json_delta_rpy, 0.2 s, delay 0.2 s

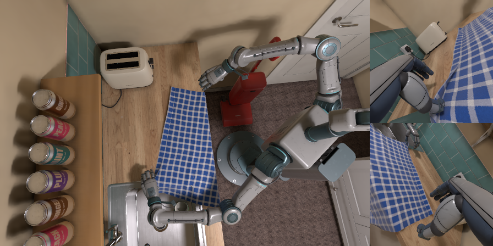R 540 121 366, 17 11 -98, 18 97 14, 70, tips 15 5 122, 21 89 123, 4 90 123, -13 90 120, -28 91 103. L 398 660 214, 41 -16 -90, -83 35 -44, 60, tips 15 -10 122, 21 -85 123, 4 -85 123, -13 -85 120, -28 -86 105. Camera 313 505 1358, 16 -15 -98, -68 -74 0

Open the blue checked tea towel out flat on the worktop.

{"left": {"position": {"x": 11.6, "y": -6.9, "z": -0.1}, "rotation": {"roll": -2.3, "pitch": -2.5, "yaw": 1.4}}}
